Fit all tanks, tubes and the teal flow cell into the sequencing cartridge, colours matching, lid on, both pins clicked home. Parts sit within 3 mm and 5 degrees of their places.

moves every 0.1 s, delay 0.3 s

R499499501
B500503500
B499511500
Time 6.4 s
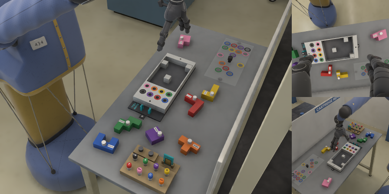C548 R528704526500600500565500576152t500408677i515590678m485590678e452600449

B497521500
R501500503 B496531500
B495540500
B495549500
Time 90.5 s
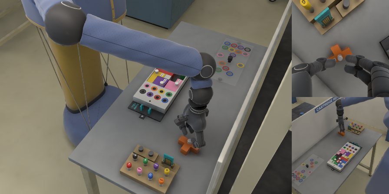C548 R542749421499600503463497593022t500477659i515521660m485521660e442623431

R500508501
R500503502
hold
hold
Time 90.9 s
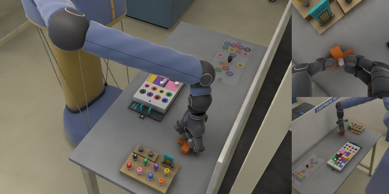C548 R542756420499600503463496593022t500477659i515521660m485521660e443626430

hold
Rt500504500i500495500m500495500
hold
Rt500504500i500495500m500495500
Rt500503500i500495500m500495500
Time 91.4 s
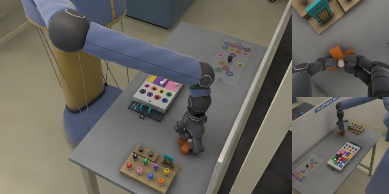C548 R542756421499600503463497593021t500477658i515521660m485521660e443627430

Rt500503500i500495500m500495500
Rt500503500i500495500m500495500
Rt500500501i500495500m500499500
Rt500499500i500499500
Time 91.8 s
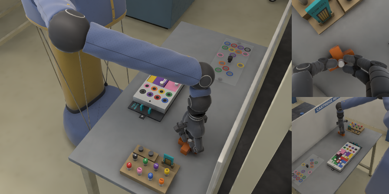C548 R542756421499600503463497593011t500482658i515515660m485515660e443627430

Rt500502498i500498498m500497498
Rt500506497i500496497m500494497
Rt500506497m500495497
Rm500495498
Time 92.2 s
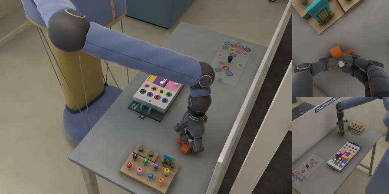C548 R542756421499600503463497593008t500482659i515512661m485514661e443627430

R500491501t500505498m500495498
R500478501
R500466501t500506497i500496498m500494497
R499460502i500495498e498479505
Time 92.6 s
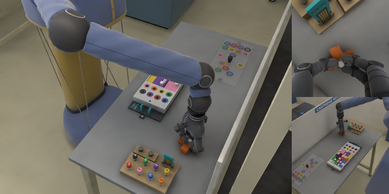C548 R542756421499600503463497593005t500484658i515511660m485512660e443626430

R499463509500496500500t500507497i500494498m500493497
R499469522500490500500t500508496m500492496
R498479537500482500500
R496487552499475500500i500494497
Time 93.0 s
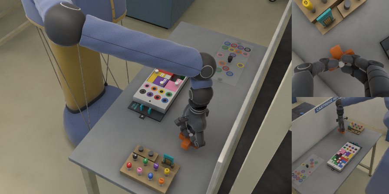C548 R542743421499600503462497593004t500484658i515510659m485512660e440617432

R496492563499469500500
R495496569500466500500e511486510
R496497571500466501500e515485512
R496498572500465501500e519487514
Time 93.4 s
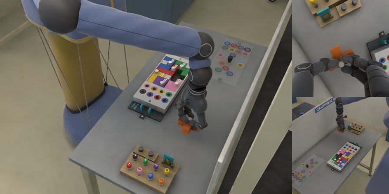C548 R541735438499600502436498577004t500485658i515510660m485512660e439609434

R496499572501465501500e520488515
R496499571501465500500e522489516
R495499571501465500500e525490518
R495499570501466501500e528490521
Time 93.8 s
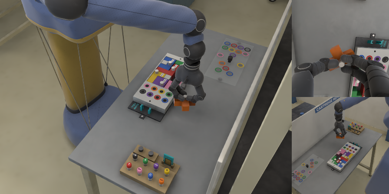C548 R539735468498600500406498535003t500485658i515510660m485512660e446602441

R496501566501468501500e529492522
R497504560501470501500
R497509551501475501500
R497514538500482501500
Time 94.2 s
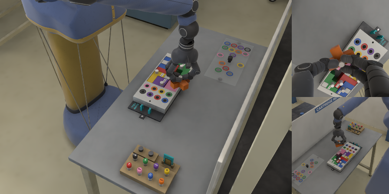C548 R537735498497600499401497484003t500485658i515510660m485512660e458596450

R499516524501489500500
R500516512501495500500
R499511503
R499504501
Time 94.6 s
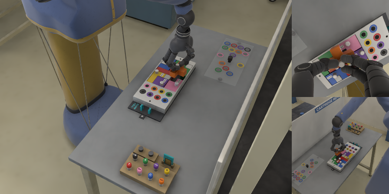C548 R535739516497600497411496455003t500485658i515510660m485512660e467597457

hold
hold
hold
hold
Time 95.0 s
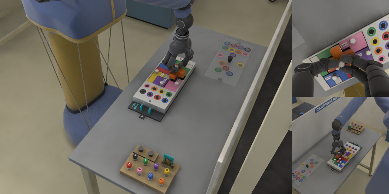C548 R535744518497600498413496450003t500485658i515510660m485512660e470600457

hold
R500499501
hold
R500499501
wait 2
R500501501500499500500
R500502500500497501500
R500503500499497501500i500495498m500491495
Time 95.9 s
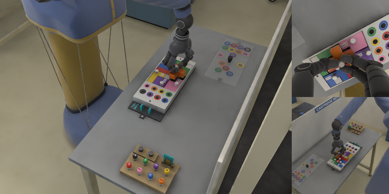C548 R535744518497600498413496451003t500485658i515510660m485512660e470600457

R501503501499497501500
R501504501
R500505501e504503502
R500506501
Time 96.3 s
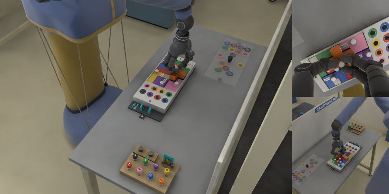C548 R535746518496600498415495447003t500485658i515510660m485512660e472601458

R500504502
R500502501
hold
hold
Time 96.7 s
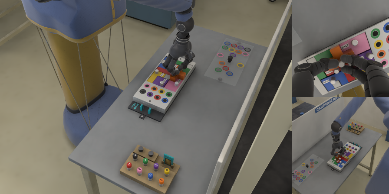C548 R536749518495600498416495447003t500485658i515510660m485512660e473602458

hold
R500506502
R500513502
R500514501
R500509501
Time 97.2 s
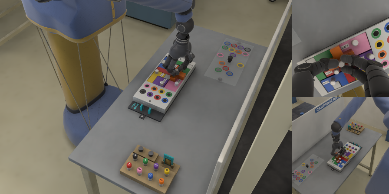C548 R536749518495600498416495447003t500485658i515510660m485512660e474603458

hold
R499500502
hold
hold
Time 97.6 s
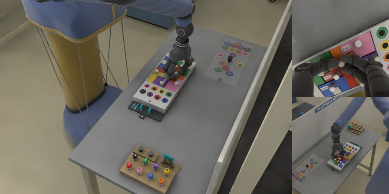C548 R536755518495600498416495447003t500485658i515510660m485512660e475607458

R500501501t500505498i500496499m500493497
R500500501t500502499i500499499m500498499
Rt500499500i500501500m500501500
Rt500498500i500502500m500502500
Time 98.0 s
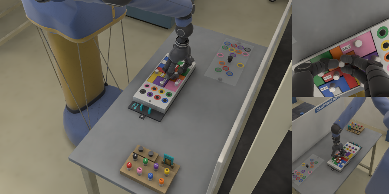C548 R536755518495600498416495447003t500485658i515509660m485512660e475607458

Rt500497500i500503500m500503500
Rt500495500i500505500m500504500
Rt500492501i500511500m500508500
Rt500491502i500512500m500509500
R500499502500500501500t500492502i500507500m500505500
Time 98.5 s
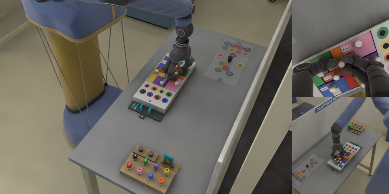C548 R536755518496600498416495447009t500482657i515513660m485515660e475607458

Rt500493502i500502500m500501500
R500500502i500499500
hold
Rt500498502
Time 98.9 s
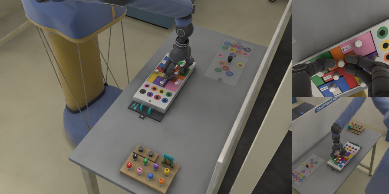C548 R536754518495600498416495447025t500475658i515523660m485522660e475607458

R500499501
R500498501
R500491502t500500502
R499483502
R499476501t500504500
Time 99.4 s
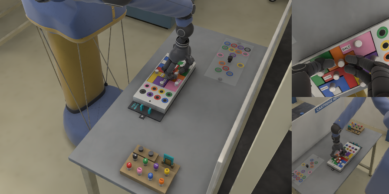C548 R536754518495600498416495447026t500473658i515521660m485521660e475607458

R499474501t500504499
R500479501t500504499e494487502
R501487502e497491502
R501494502
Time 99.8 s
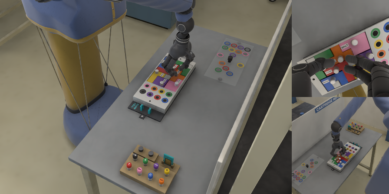C548 R535747518495600498416494447024t500475660i515521660m485521660e473603458

hold
R500499501
hold
hold
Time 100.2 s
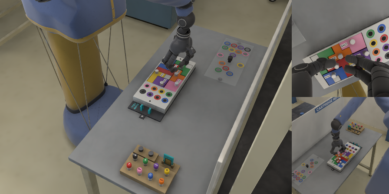C548 R536742518495600498416494447021t500477659i515521660m485521660e471598459

Rt500492508i500508508m500508508
Rt500474517i500529518m500529518
Rt500447520i500547520m500547520
Rt500442511i500555511m500555511
Rt500459502
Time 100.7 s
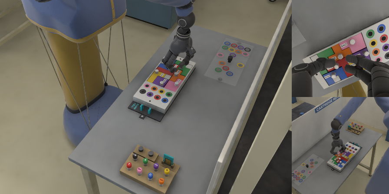C548 R535742518495600498416494447029t500474663i515525664m485525664e471598459

Rt500477496i500525497m500526497
hold
hold
R497491494t500503499i500497499m500497499
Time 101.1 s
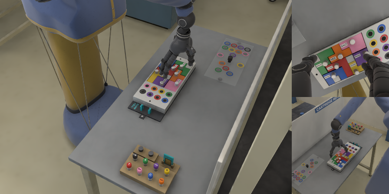C548 R536742518495600498416494447149t500413678i515584679m485584680e471598459

R493484485500501500500t500512500i500488500m500488500
R487483472t500512500
R482488461500502500500t500511500i500489500m500489500
R479493454499503500500t500507500i500489500m500490500e462496478
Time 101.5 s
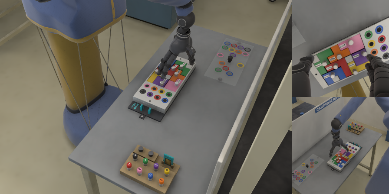C548 R534739515495600498415494447149t500413677i515584678m485585679e467596457

R478496450499503500500t500506500i500489500m500489500e461497479
R478497449499503500500t500505500i500489500m500490500e461500479
R477498448499503501500t500506500i500489500m500490500e461503479
R477499448499503501500t500507500i500489500m500489500e461504480
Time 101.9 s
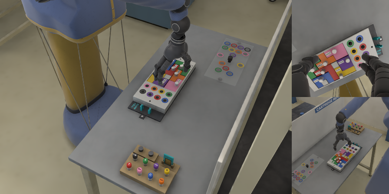C548 R527736498495600498414495450125t500425677i515572678m485573679e455594450

R477499448t500508500i500489500m500489500e462504482
R477498447499503500500t500508500i500489500m500489500e461505483
R478498448499503500500t500509500i500489500m500489500e458523476
R478499448499503500500t500509500i500488500m500489500e455540470
